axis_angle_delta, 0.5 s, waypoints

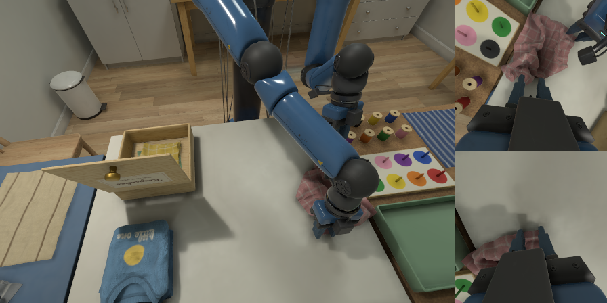R 703 49 22, 17 0 -98, -1 -100 0, 30. L 498 129 120, 38 0 -93, 32 -94 13, 28. Base. Camera 826 -203 609, -58 4 -81, 13 99 -4

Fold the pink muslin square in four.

right position: 0.0 -0.1 -0.9; rotation: 0.27 -0.96 0.08 0.3; gripper: 2.9
left position: 0.0 0.0 0.0
base: 0.0 0.0 0.0
